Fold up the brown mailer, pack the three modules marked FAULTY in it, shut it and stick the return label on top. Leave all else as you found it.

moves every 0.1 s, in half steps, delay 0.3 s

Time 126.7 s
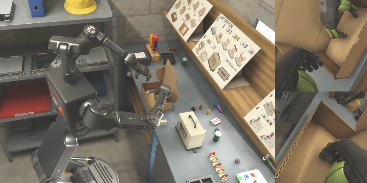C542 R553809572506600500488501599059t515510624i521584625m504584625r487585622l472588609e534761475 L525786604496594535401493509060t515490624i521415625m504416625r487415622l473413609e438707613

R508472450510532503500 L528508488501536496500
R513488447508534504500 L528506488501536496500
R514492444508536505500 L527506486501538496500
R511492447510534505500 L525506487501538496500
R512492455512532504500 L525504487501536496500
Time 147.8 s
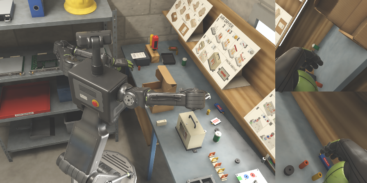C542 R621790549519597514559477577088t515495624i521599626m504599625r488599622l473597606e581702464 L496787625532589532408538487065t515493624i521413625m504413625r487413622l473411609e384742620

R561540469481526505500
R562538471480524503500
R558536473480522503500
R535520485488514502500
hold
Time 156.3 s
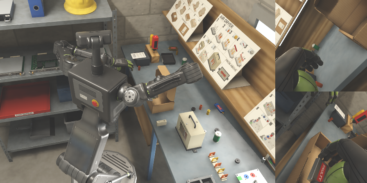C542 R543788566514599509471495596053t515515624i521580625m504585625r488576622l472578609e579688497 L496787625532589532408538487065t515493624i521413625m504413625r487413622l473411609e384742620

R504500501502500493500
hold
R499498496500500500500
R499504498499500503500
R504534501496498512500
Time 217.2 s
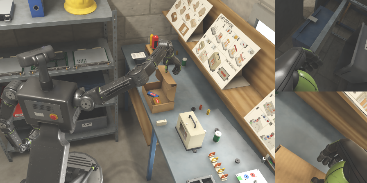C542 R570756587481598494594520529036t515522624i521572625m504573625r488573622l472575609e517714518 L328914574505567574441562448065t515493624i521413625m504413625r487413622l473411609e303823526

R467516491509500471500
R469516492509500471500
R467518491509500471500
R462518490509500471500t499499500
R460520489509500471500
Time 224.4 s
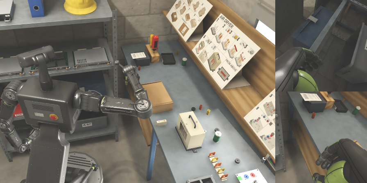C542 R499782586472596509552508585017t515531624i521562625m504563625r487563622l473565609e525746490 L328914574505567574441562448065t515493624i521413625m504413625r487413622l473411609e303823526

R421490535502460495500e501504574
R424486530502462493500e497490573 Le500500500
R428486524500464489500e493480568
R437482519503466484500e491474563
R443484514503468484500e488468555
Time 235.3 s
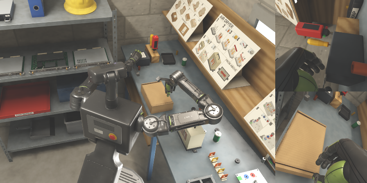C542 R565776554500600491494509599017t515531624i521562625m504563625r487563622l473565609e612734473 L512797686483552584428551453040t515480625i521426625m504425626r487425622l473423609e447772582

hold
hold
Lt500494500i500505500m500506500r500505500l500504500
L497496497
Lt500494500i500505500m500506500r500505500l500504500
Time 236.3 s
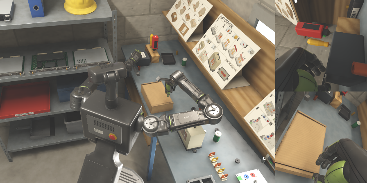C542 R565776554500600491494509599017t515531624i521562625m504563625r487563622l473565609e612735473 L511797686483552584428551453024t516472625i521433625m504434626r487433622l473429609e448772582

Lt500495500i501500500m500506500r500506500l500505500
L497498499t500494500m500506500r500506500l500505500
Lt500499499m500506499r500506500l500505500
Lt501491497i500506498m500502498l500507500
Lt503475489i499515495m500505496
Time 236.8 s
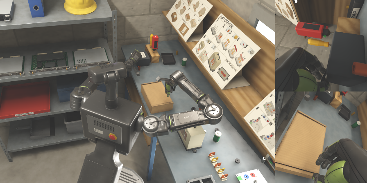C542 R565776554500600491494509599017t515531624i521562625m504563625r487563622l473565609e612734473 L511797686483552584428551453010t515466625i521437626m504444626r487443622l473437609e448772582

Lt506462480i499523491m501508495
Lt508462478i499523490m501508496
L499502496t507468480m501511494
L498504494t505470481m500513493
L497506492t503471482m500514493r501505498
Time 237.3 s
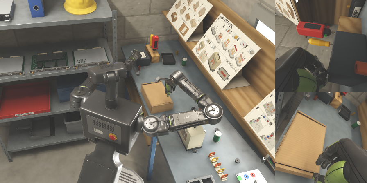C542 R565775554500600491494509599017t515531624i521562625m504563625r487563622l473565609e612734473 L511796687482551584428552454000t514456622i523442624m504447624r487447622l473445609e448772582

L495504491
L495502491t502471482i492521490m504513493r500501499
L495500491t501471482r500498500
L493498492i493522489m504513492
L493494492t501472483r501502499
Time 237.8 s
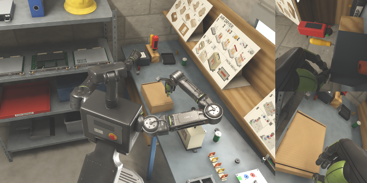C542 R565776555500600491494509599017t515531624i521562625m504563625r487563622l473565609e612735473 L511795687483551584428552454000t518454621i528442624m501448624r488450621l473445609e447771583

L491492493t501476486i497521490
L493492498t499485492i502516493m502510494r500502499
L494494500t498487493i504515494m502508495
Lt497487493i504516494m502508496
Lt495487493
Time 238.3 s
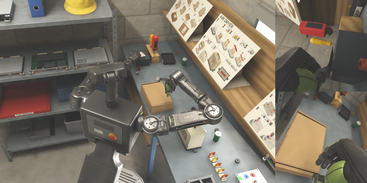C542 R565775554500600491494509599017t515531624i521562625m504563625r487563622l473565609e612734472 L509794686483552584428552453000t517451620i516441624m503449623r488451620l473445609e444771583

hold
hold
Lt493485493
hold
hold
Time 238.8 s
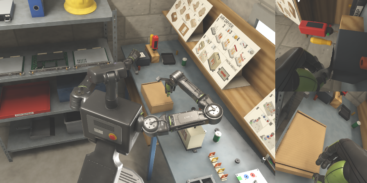C542 R565776554500600491494509599017t515531624i521562625m504563625r487563622l473565609e612735473 L509794686483552584428551453000t518453621i521442624m504449624r488451620l473445609e444771583

L493486492e489486504
L487472488t492485492m500509494
L481460483
L482456479
L482448474t492486493m502511494
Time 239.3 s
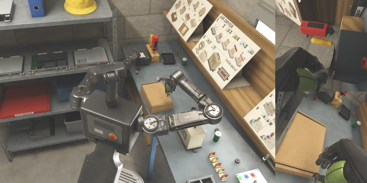C542 R565775554500600491494509599017t515531624i521562625m504563625r487563622l473565609e612734473 L508792685483552584428551454000t518453621i521442624m504448624r488451620l473445609e443770584

L487444469
L491440457t491486493i499514494m502511493
L496438446502500499500
L505448432503502497500t491484491i499515493m499510493e470480500
R502500499 L518462421504504494500t491480488i500517492m498510494r500501500e478488499
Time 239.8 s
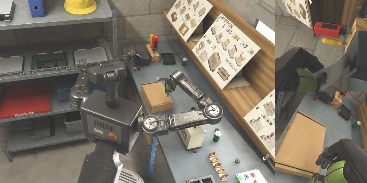C542 R565776554500600491494509599017t515531624i521562625m504563625r487563622l473565609e612734473 L504779678483552584428552453000t517453621i521442624m505448624r488451620l473445609e432764585

R513506508500496500500 L531474408504504494500t493477486i500520491m499512493e491500499
R528512518500492500500 L539482403506504494500t494475485i499520490m501514491e502508499
R535514521500490500500 L543488402508506493500i497519491r500499500e511510500
R535514521502490499500 L544492399508506493500i494516492e522514501
R533514520502492499500 L543494402508504493500i493514493m500519488e532514501
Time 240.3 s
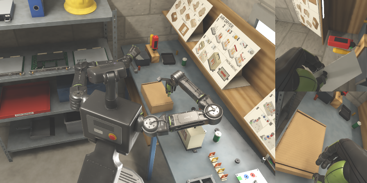C542 R567777556500600491492509599017t515531624i521562625m504563625r487563622l473565609e612735473 L509768657487549586429556458000t518453621i524443624m506447625r488452620l473445609e424760585

R530514517500492500500 L543496402508504493500t496476486i497517492m501520487r501501500
R519508510 L547498400506506494500
L548502402506506494500
L546502405506504494500t495478488i492513494r500501500e558518496
L545504405506504494500t493485492i492508496m502519488r500499500e566512493
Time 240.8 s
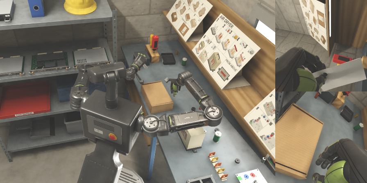C542 R577781561501600491483509598017t515531624i521562625m504563625r487563622l473565609e613738473 L522767630495543590431564466000t515453621i526445624m504444625r488452620l473445609e430763585

L546502405508504493500t494487493r500498501e571512489
L546502403508504493500t494487494r500497501
L546502403506504494500r500498501
L546504405506506494500
L546502403506506494500e580512467
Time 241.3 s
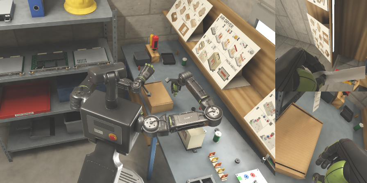C542 R577781562501600491483509598017t515531624i521562625m504563625r487563622l473565609e613739473 L536768603502537593434570474000t514454621i521445624m504444625r488452619l473445609e447768583

L540502411506504494500e574516463
L525500444t496484492e546520473
Lt496486493i499509496e514510491
hold
Lm501519487
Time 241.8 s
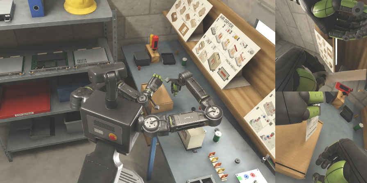C542 R577781562501600491483509598017t515531624i521562625m504563625r487563622l473565609e613738473 L549769578508531595437575481000t513454622i521445624m504444625r488452619l473445609e468773575

hold
hold
R497498497
hold
R495496498
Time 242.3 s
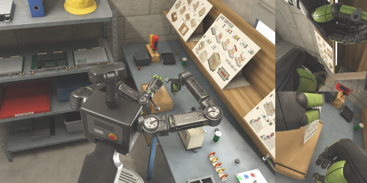C542 R577781562501600491483509598017t515531624i521562625m504563625r487563622l473565609e613738473 L549769578508531595437575481000t513454621i521445624m504444625r488452619l473445609e470774574

Lt497487493
hold
hold
L504506511502486499500e519520482
L509514524504470499500e535538466
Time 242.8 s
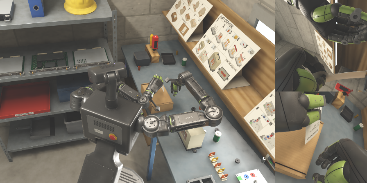C542 R577781561501600491483509598017t515531624i521562625m504563625r487563622l473565609e613738473 L550769578508531595437575481000t513455621i521445623m504445625r488453619l473445609e470774574

L509518526504464501500t498484494m501520487e541538460
L509520524504468501500t498486494i499507497m501519487e536534459
R494500502500496500500 L504528516504478499500e521540465
R489502510499492498500 L496536508502488499500e507542472
R479506525499486498500 L487542498501494502500e494538483
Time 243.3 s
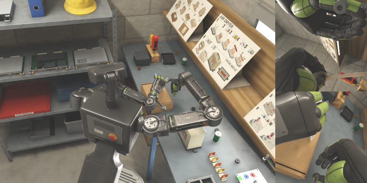C542 R577781561501600491483509598017t515531624i521562625m504563625r487563622l473565609e613738473 L551772583488529595442576470000t513455621i521445623m505445625r488453619l473445609e476780568

R472508535502480499500 L480542490e484540486
R469512539502476499500 L472540487499500504500e476546485
R469512539500474500500 L470532487e472544487
R469510539500474500500 L478520491499500503500e481532488
R471510538500478500500 L490508495e490520491
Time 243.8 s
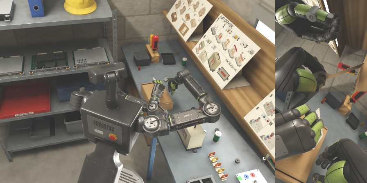C542 R573783568503600492471509595017t515531624i521562625m504563625r487563622l473565609e612738479 L548784583479528594444575465000t513455621i520445623m505445625r488453619l473445609e476791561

R481504524502486499500 Le498510494
hold
L497496497t499487494r500497502
hold
R496500501
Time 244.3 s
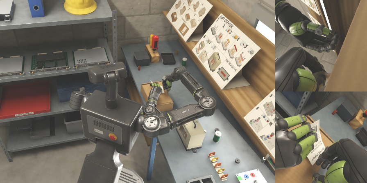C542 R567786577505600492453509588017t515531624i521562625m504563625r487563622l473565609e608739491 L545788582479528594442574465000t513455621i520445623m505445625r488453619l473445609e472799559

R486508516 Lr499495502
R476516528
R472518534
R475520530500500500500 Li500507497r500497502
R481524519
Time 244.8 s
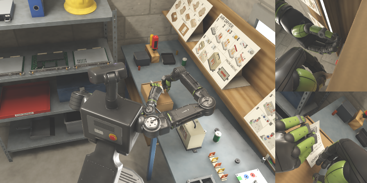C542 R565787579504600493454509588017t515531624i521562625m504563625r487563622l473565609e608739493 L545788582479528594442574465000t513455621i520445623m505445625r488453619l473445609e472799559

R489526510
R495516504
Lt499486494r499496502
L497498499
hold
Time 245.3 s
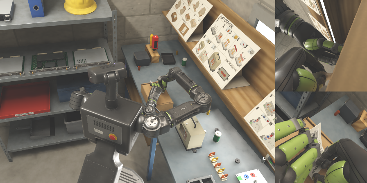C542 R561794585504600492454509588017t515531624i521562625m504563625r487563622l473565609e605742500 L545788582479528594442574465000t513455622i520445623m505445625r488453620l473445609e472799559

hold
hold
hold
R496496499
hold
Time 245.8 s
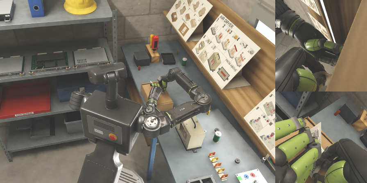C542 R561794585504600492454509588017t515531624i521562625m504563625r487563622l473565609e605742500 L545788582479528594442574465000t513455622i520445624m505445625r488453620l473445609e472799559

hold
R497498499
Lt500487494i500507498r500495502
R497500499
R497502499
R497504499 Li500506497r499497501
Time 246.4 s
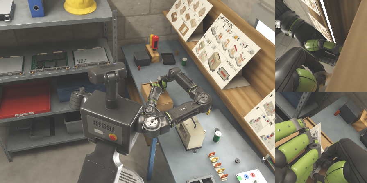C542 R560794585504600492454509588017t515531624i521562625m504563625r487563622l473565609e605742501 L545788582479528594442574465000t513455622i520445624m505445625r488453620l473445609e472799559

R497504499
R499506496
Lt500485493i499508497m500520486r500498501
Lt501481491i499510496
R499504498 Lt501477488i499512495m501521485r500499500
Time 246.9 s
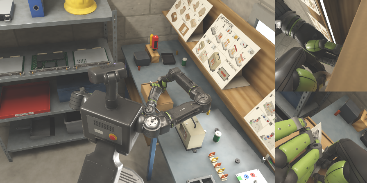C542 R560795585504600493454508588016t515531624i521562625m504563625r487563622l473565609e605742501 L545788582479528594442574465000t514455622i522445624m505445625r488452619l473445609e472799559

Lt502475486i499513494
Li498514494m501522484r500501500l499501500
Lt502475487
Ri499501501 Lt501487494i499507497m501512493
R499506496 Lt500501500i501500500m499500500r500499500l501499500
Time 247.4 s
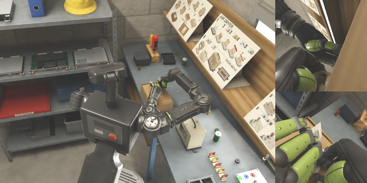C542 R560795585504600493454508588016t515531624i521562625m504563625r487563622l473565609e605743500 L545788582479528594442574465000t514454621i522445624m504446624r488452619l473445609e472799559

Lt500502500i502498500m499498500r500497500l501497500
Lt500504500i501496500m500496500r500495500l500495500
Ri500502501 L497496499t499509501i501492500m500492500r500488501l500490500
R499504498 Lt498513502i500494501r499487502l499491500
Lt499514502i499497501r499489502l500494500
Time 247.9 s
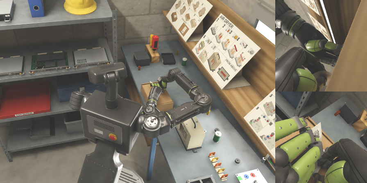C542 R560795585504600493454508588016t515531624i520561625m504563625r487563622l473565609e605743500 L545788582479528594442574465000t515456622i522443624m503444625r488452619l473444609e472799559

R499506498i501503500 Lt499511502
Lt500508501m501499500r500497501l500499500
L498496501
L496494499t500502500i500499500
L488492496t500499500
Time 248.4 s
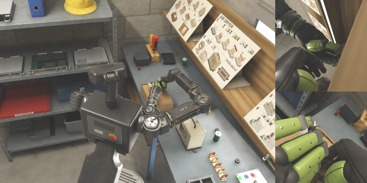C542 R560795585504600493454508588016t515531624i521561626m504563625r487563622l473565609e605743500 L545787582479528594442574465021t515473624i521436625m503436625r487437621l473434609e472799559

Ri500503501 L474494492t499498500
L457496486t497497500
L443494482t494497500e461528497
L436494481t492497500e453546483
L438498482500500500500e452548479
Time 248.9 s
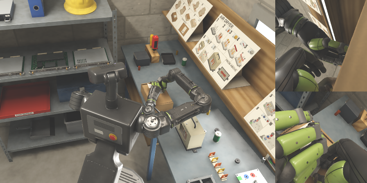C542 R560795585504600493453508588016t515531624i521562625m504562625r487563622l473565609e605743500 L543787581479528594442574465025t520475625i521436625m504436625r487436622l473433609e471799559

L443502482498502501500e452544479
R499506498i500503501 L455504487493506498500e454538478
L467510491485514495500t500499499e453536475
L478514491480522492500e450530480
L485518493478524491500t501499499
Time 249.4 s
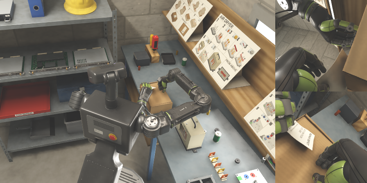C542 R560795585504600493454508588016t515531624i521562625m504562625r487563622l473565609e605743500 L527787576480529594442574465021t513471625i521435625m504436625r487436622l473433609e458810556

L487518494478526491500t501500500
L485518495478526491500t502500500
L485518495478526491500
L485518495476526492500
Ri500504501 L488518496476526492500t501501501
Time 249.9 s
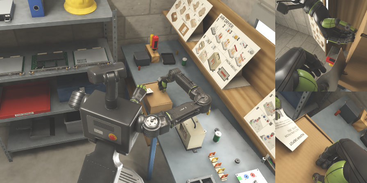C542 R560795585504600493453508588016t515531624i521562625m504562625r487563622l473565609e605743500 L522792574501546589439571464019t513470624i521435625m504436625r487436622l473433609e445817552

L493520498478526491500
Rm500501501 L498520501478526491500
L501520504476526492500e443478518
L502520506476526492500e444472520
Rm500502501 L502520506478526491500
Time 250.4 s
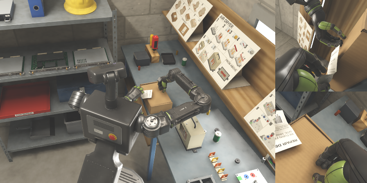C542 R560795585504600493453508588016t515531624i521562625m504562625r487563622l473565609e605743500 L521798572526564573436568464020t515471625i521435625m504436625r487436622l473433609e428816554

L506518506480522492500
L511512507485516495500
Ri501505501 L510506505490510497500
Li500498501
L502500499t498500500i500496502
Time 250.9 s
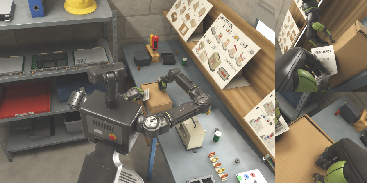C542 R560795585504600493453508588016t515531624i521562625m504562625r487563622l473565609e605743500 L523804573546574549432565465020t516471625i521436625m504436625r487436622l473433609e414810558

Rm499503501 Lt498499499m500500501
Li500495502
Li501494501
Li501497501m500505500r500505500l500505500
Lt499500500i501498501
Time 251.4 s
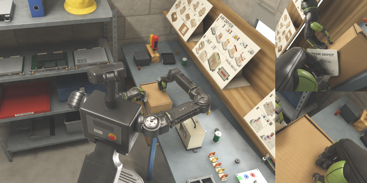C542 R560795585504600493454508588016t515531624i521562625m504562625r487563622l473565609e605743500 L524805573549575544432564465018t516471625i521439625m504436625r487436622l473433609e412808559

Ri500505502m500503501 Lm500505500r500505500l500505500
Lm500505499r500505500l500506500
Lm500505500r500506500
Ri500505501 Lm500505500r500506500l500506500
Rm501501501 Lm500505500r500506500l500505500
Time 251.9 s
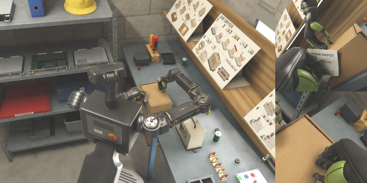C542 R560795585504600493454508588016t515531624i521562625m503562625r487563622l473565609e605743500 L524805573549575544432564465015t516471624i521440625m504441626r487440622l473438609e413808559

R499506498 Lt499490498i500503499m500501499r500502500l500502500
Lt501473491i499512496m500504497r500499500
Rm500501501 Lt504460481i499520492m500507495
Rm500500501 Lt504464480i499521490m501508495r500500499
Lt502474485i499521489
